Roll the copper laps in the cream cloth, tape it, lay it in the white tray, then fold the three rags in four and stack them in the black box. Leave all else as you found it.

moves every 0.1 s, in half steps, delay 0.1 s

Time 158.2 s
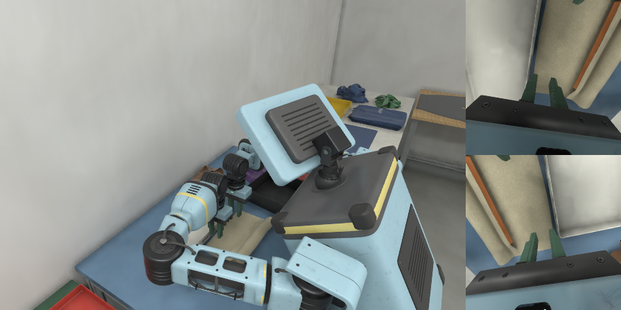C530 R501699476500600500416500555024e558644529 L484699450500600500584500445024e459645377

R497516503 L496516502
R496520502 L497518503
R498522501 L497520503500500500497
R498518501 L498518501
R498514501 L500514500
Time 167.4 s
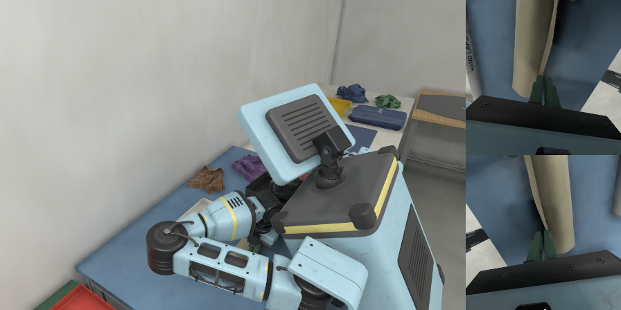C530 R533699456485598510418482554006e556638526 L515699429485598510582518446006e460641380

R515500489493500490500 L516498491493500490500
R514498492494500492500 L513498490494500492500
R510498493495500493500 L510498493495500493500
R507498495498500494500 L507500495498500494500
hold
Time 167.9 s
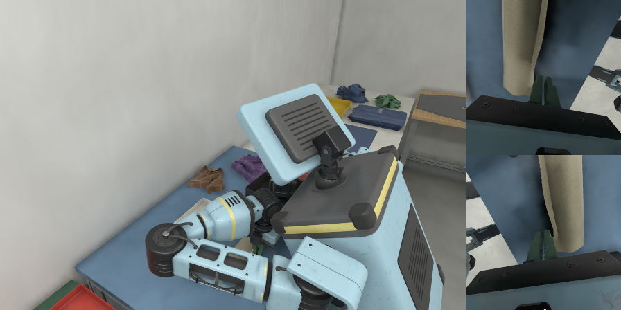C530 R537699453493600505417491554006e556639527 L519699427493600504583508446006e460642380

R500500500
hold
hold
R497494499497500497494 L502494504497500497494
R495488498495500493500 L501488506495500493500
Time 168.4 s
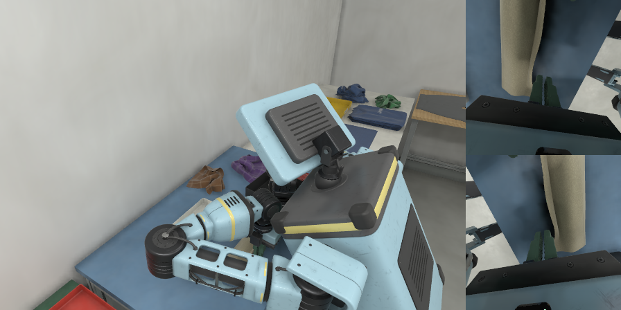C530 R537699453495600504416493555006e556639527 L520699426494600504584507446006e460643379

R492484501495500493500 L497484508495500493500
R488482503495500493500 L491484510495500493500
R482486510 L484486513498500494500
R478492514 L480492515
R478496514 L478498514
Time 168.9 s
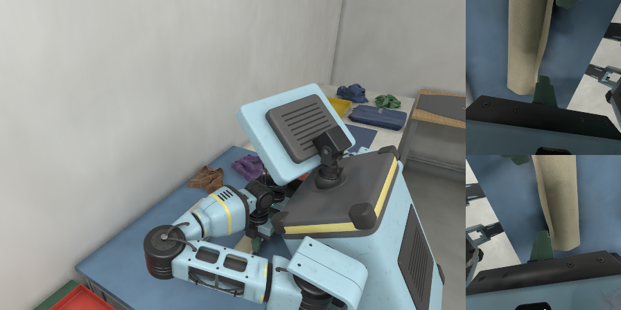C530 R533695454500600500416500555000e557639528 L517695429500600500584500445000e459642378

R479500516 L476500515e499498492
R479506516 L478506514e499496494
R480512513 L481512512e502504499
R486520508 L489518509
R493524505 L493522505
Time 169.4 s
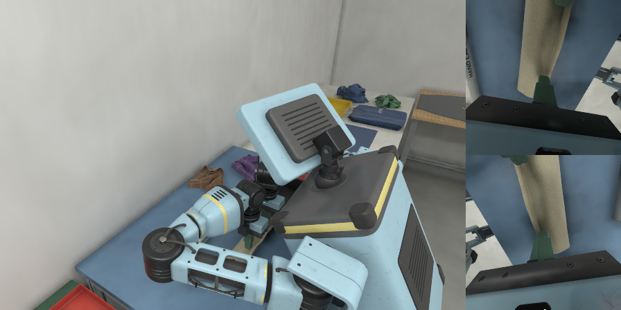C530 R528696458500600500416500555000e559640529 L512696433500600500584500445000e459642376

R496522502 L496522502
R500514500 L498516501
R500508500
L500508500
hold
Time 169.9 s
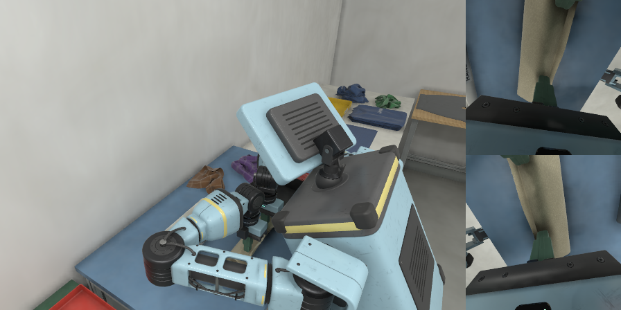C530 R527700458499600500416499555000e559643529 L511700433500600500584500445000e459645376

hold
R498506501 L498508501
R498508501 L498510501
R499510503 L498512501
R499512503 L498514501
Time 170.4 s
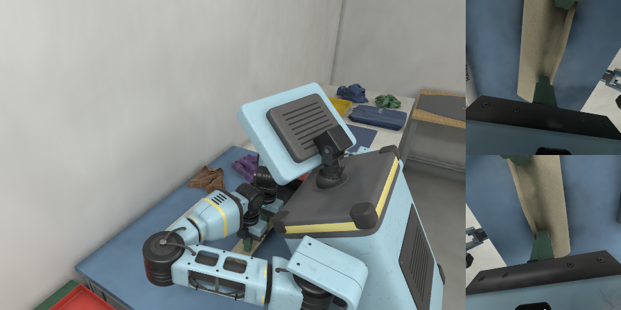C530 R527700458499600500416499555000e559643529 L511700433500600501584501445000e459645376

R499514503 L498516501
L498516501
R499514503
hold
R498508501
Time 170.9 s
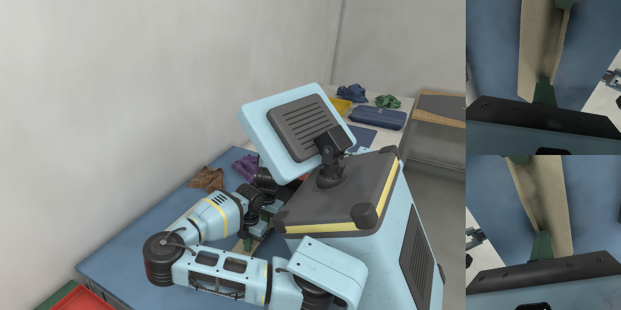C530 R527701458499600500416499555000e559644530 L511700433500600501584501445000e459645376

hold
hold
hold
R496502502 L496502502
R493502505 L493502505
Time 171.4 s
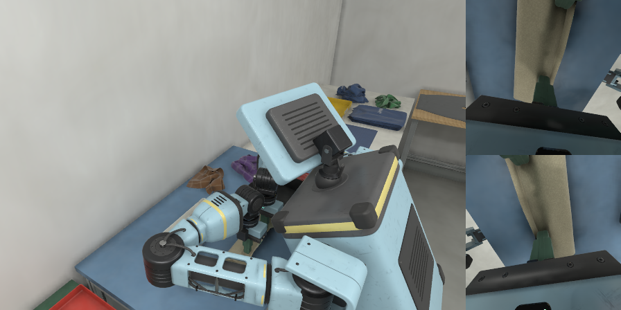C530 R527702458500600500416500555000e558644530 L511702433500600500584500445000e459646376

R490502507 L490502507
R487504510 L486504508
R485504511 L484504509
R485502511 L487502510
R487502510 L487502510
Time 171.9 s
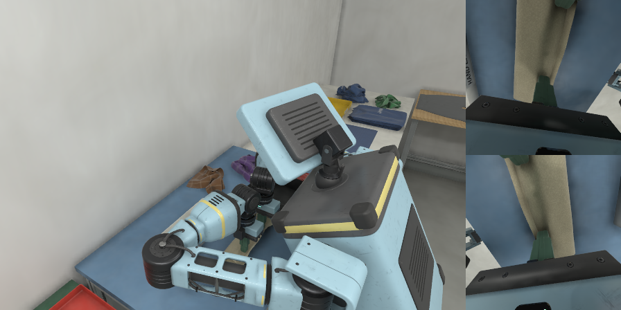C530 R524702460500600500416500555000e559644530 L508702435500600500584500445000e459646375

R487502510 L484502509
R486502508 L484502509
R484502509 L486502508
R485502511 L487502510
R487502510 L485502511
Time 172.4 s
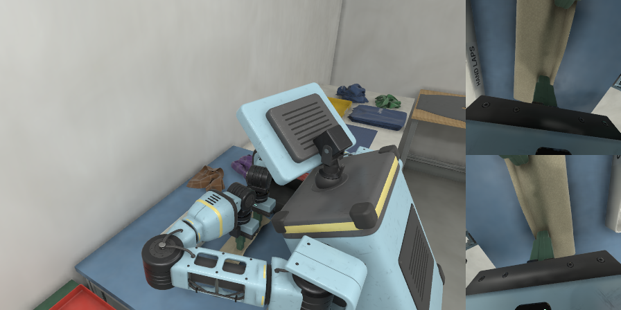C530 R521702462500600500416500555000e559645530 L505702437500600500584500445000e459647375

R488502507 L488502507
R492502506 L492502506
R495502504
hold
L498502501
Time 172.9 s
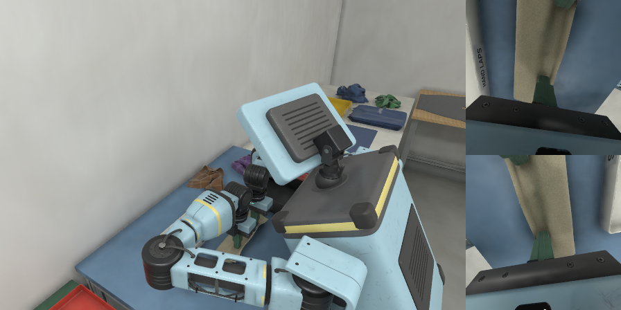C530 R519702464500600500416500555000e559645530 L503702439500600500584500445000e459647375

hold
R498502501500500500540 L498502501500500500540
R498500501500500500540 L498498501500500500540
R498496501500500500540 L498494501500500500540
R500490500500500500540e499486498 L498488501500500500540
R500484500500500500540 L500482500500500500540e500486500
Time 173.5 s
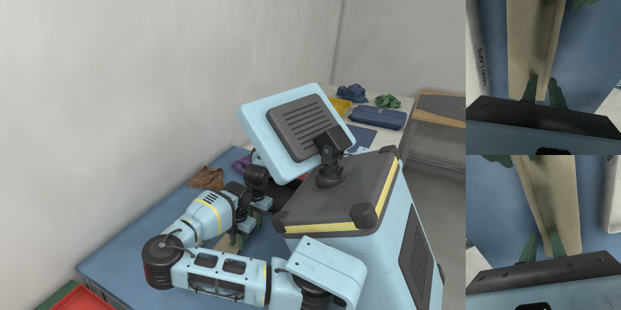C530 R519702464500600500416500555033e559645530 L503701439500600500584500445030e459646375

R498482501500500500536 L501476497503500503500e500478496
R494482501 L501474493507500506500
R486484497 L500474485510500509500
R477484497 L498472481514500512500
R471486497 L499472478516500511500
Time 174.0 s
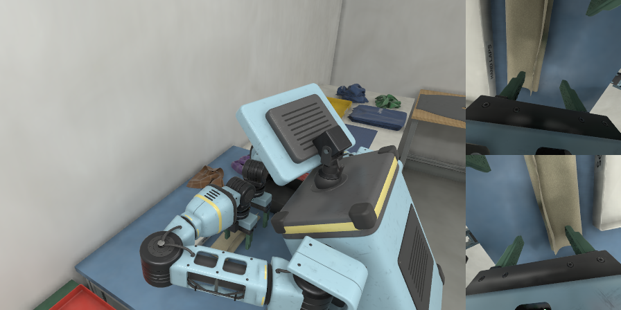C530 R517697464500600500416500555084e559641530 L503695437496600505584506445070e458642372

R467488499 L500472480516502511500
R473492498 L501480487511502510500
R482496499 L501488491507500506500
R493498499 L500494496503500503500
hold
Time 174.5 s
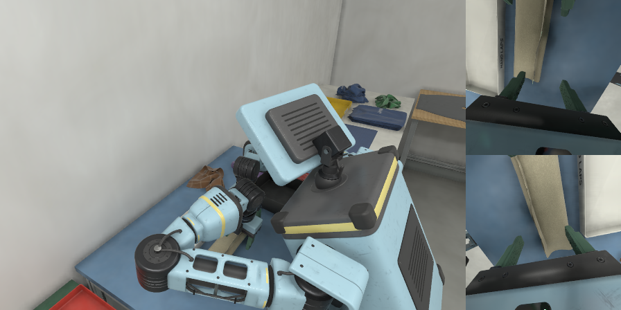C530 R510694463500600500416500555084e555640527 L503689433487598517582520446070e458638366

L500500500
hold
R501500502500500500460 L500500500499500498460
R501500502500500500460 L498502505497500497460
R502500504500500500460 L496506511496500495460
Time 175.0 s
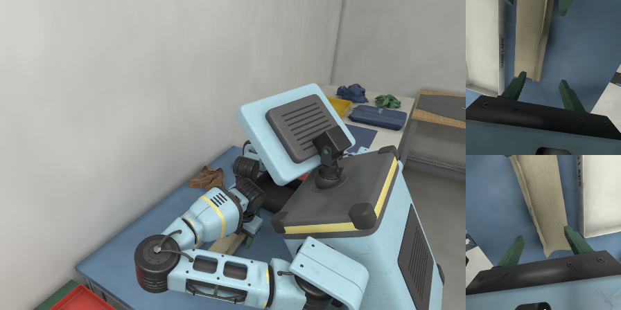C530 R510694463500600500416500555073e555640527 L503688433487598517582520446059e458638366

R502502506500500500460 L493512518491500493460
R503502507500500500460 L490514526488500492462
R504502509500500500463 L487516532487498490500
R505502511 L487518532486498488500
R505502511 L488518527487500490500
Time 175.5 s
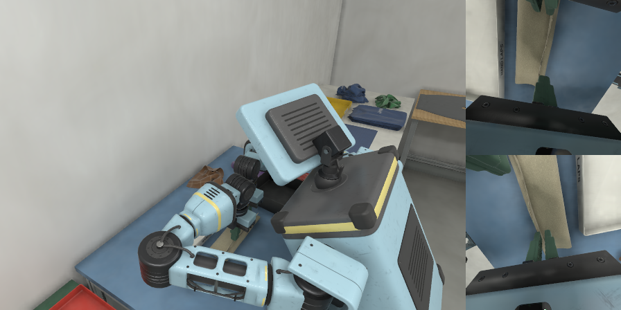C530 R511694465500600500416500555001e557640528 L500692439495600507584508446000e458640371

R504506509 L490518522490500491500
R505512507 L494520516
R502516506 L497522508497500499500
R500520504 L499522503
R500522504 L499522503e502502504
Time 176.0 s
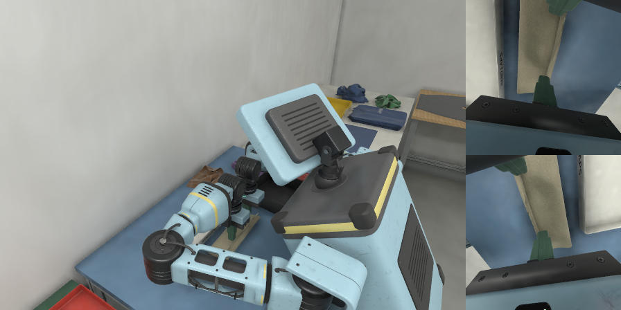C530 R512697467500600500416500555000e559642529 L498698443500600500584500445000e459644376

R502518504 L499516503e501500502
R501510502 L499508503
R500506500
hold
L500500500
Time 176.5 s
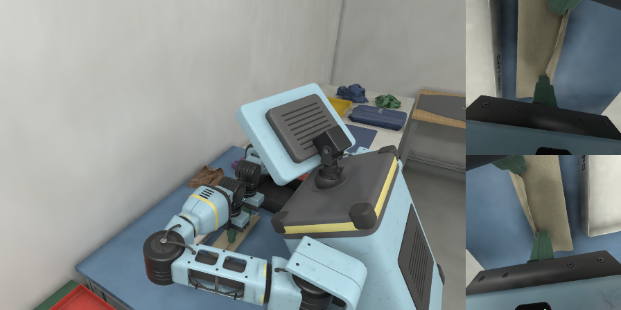C530 R512701468500600500416500555000e559644530 L498701444500600500584500445000e459645377

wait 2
R500502500 L500502500
R500504500 L500506500
R500508500 L498508501
R499508503 L496506502
R493506505 L493504505
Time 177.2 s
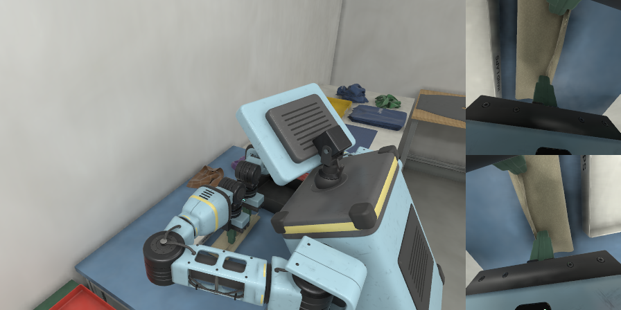C530 R512702468500600500416500555000e559645530 L498702444500600500584500445000e459646377

R490502507 L490502507
R490502507 L488500507
R490500507 L486500508
R488500507 L487500510
R489500509 L489500509
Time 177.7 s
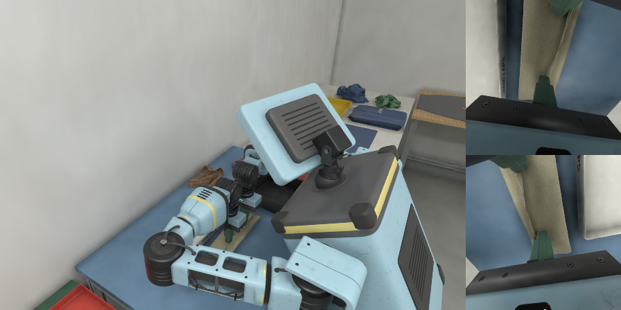C530 R509702469500600500416500555000e559645530 L495702445500600500584500445000e459646377

R489500509 L489500509
R488500507 L486500508
R490500507 L486500508
R490500507 L488500507
R490500507 L492500506
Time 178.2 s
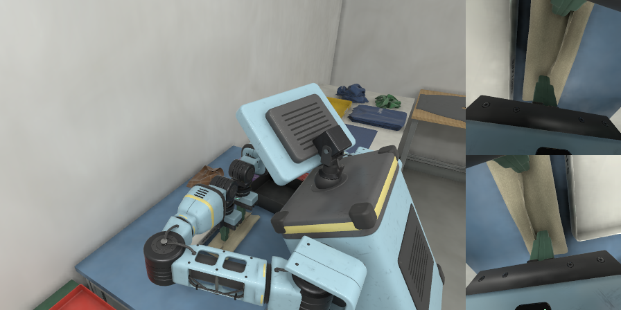C530 R506702471500600500416500555000e558646530 L491702448500600500584500445000e459647378

R493500505 L493502505
L495502504
hold
L500500500
hold
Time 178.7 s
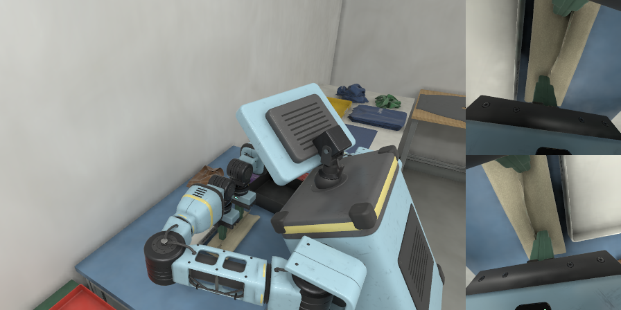C530 R505702472500600500416500555000e558646529 L490702449500600500584500445000e459647378

hold
R500498500 L500498500
R502496499 L502496499
R505494496 L505496496
R507496495 L508496494
R508500494e499490498 L508500494
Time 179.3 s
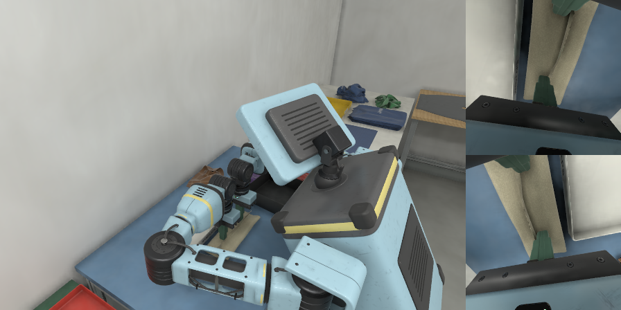C530 R506701472500600500416500555000e558646529 L491701448500600500584500445000e459646378

R510502493e499490498 L510502493
R510504493 L510504493
R510504493 L510504493
R512504493 L510504493
R512502493 L509502492
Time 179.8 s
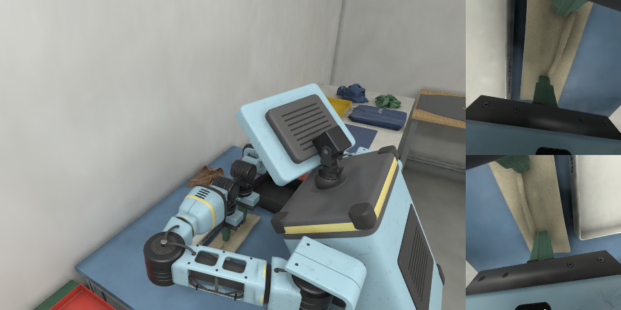C530 R508702470500600500416500555000e559644530 L493702447499600500584500445000e459647378

R510500493 L509500492
R509500492 L512500493
R509500492 L512500493
R510500493 L510500493
R508500494 L508500494
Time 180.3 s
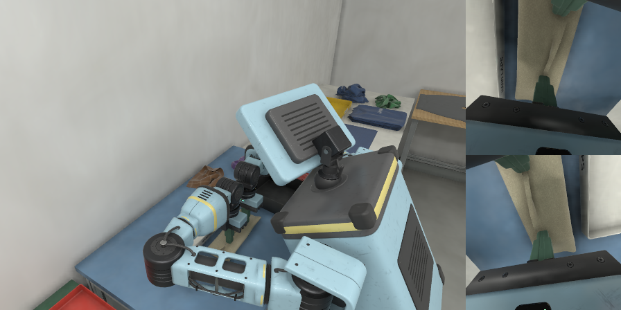C530 R511702468500600500416500555000e559645530 L496702445499600500584500445000e459647377

R507500495 L507500495
hold
hold
hold
R500490500 L501492502
R497480503 L497482503e499486498
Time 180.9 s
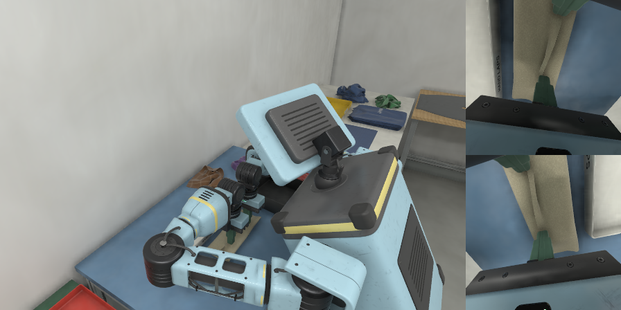C530 R512702467500600500416500555000e559645530 L497702444500600500584500445000e459647377

R487478510 L487476510e500482500
R477480517 L476478515e500488500
R467486521 L468486522e502492504
R461492526 L462492527e502492504
R460500528 L459500526
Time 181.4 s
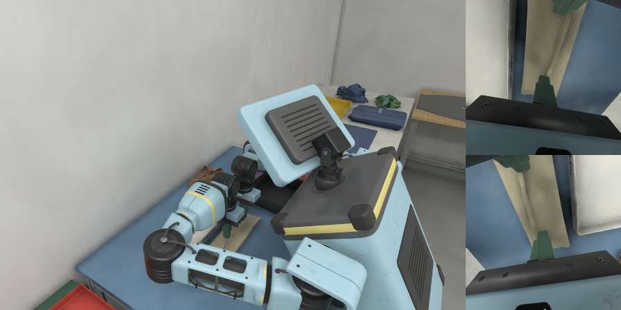C530 R508697470500600500416500555000e559642530 L493697447500600500584500445000e459644377

R462506527 L461506526
R470508522 L469506520
R478506514 L478506514
R488504507 L488504507
L497502503
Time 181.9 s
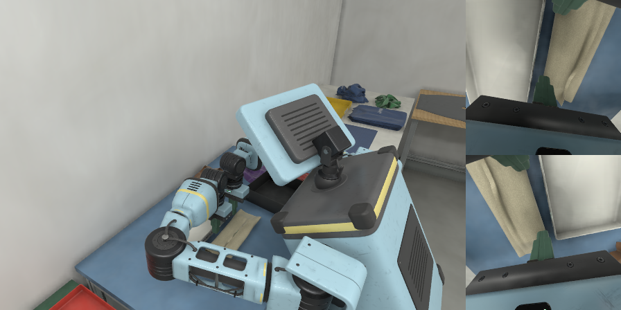C530 R499698476500600500416500555000e557644528 L483698453500600500584500445000e460645379

hold
hold
R505498496500500500540 L505500496500500500540
R512498493500500500540 L512500493500500500540
R519498488500500500540 L519498488500500500540
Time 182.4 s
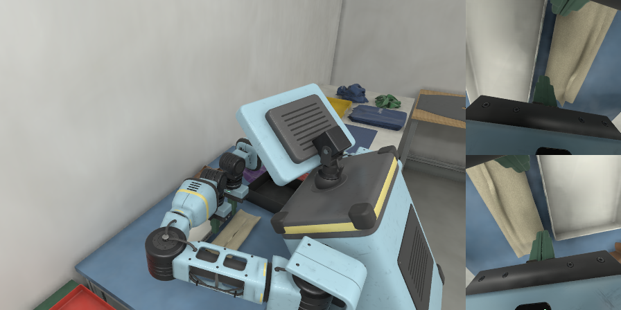C530 R499698476500600500416500555007e557644528 L484698453500600500584500445000e460645380

R521500484500500500540 L522498486500500500540
R523500483500500500540 L523500483500500500540
R523500483500500500540 L523500483500500500540
R524500485500500500540 L523500483499500498540
R524500485500500500536e502488499 L523500483499500498540
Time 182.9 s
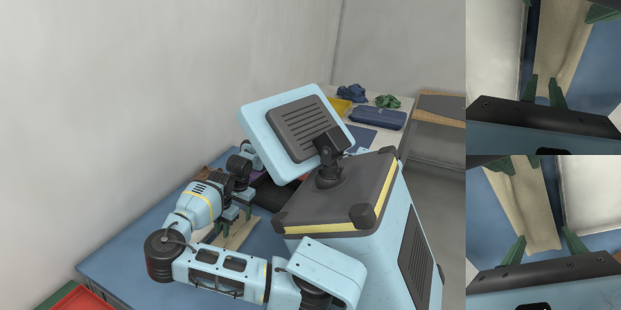C530 R505698472500600500416500555079e558644529 L490698449499600500584500445030e459645378

R519500488e503492501 L519500488500500500540
R513498490 L514498492500500500540
L507500495500500500540
R502500499 L502500499500500500527
L500500500
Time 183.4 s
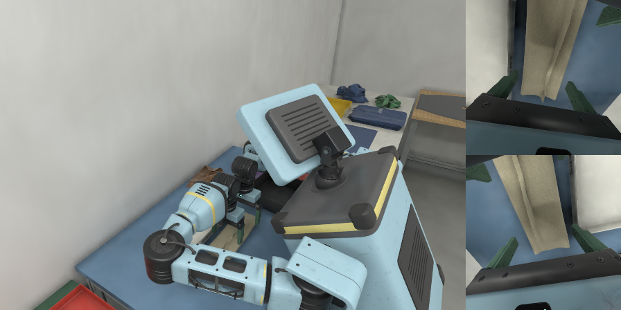C530 R509698470499600500416499555108e559643530 L494698446500600500584500445102e459645377

hold
hold
R500506500 L500506500
R500512500 L500512500
R500516500 L500518500
R500520500 L500520500
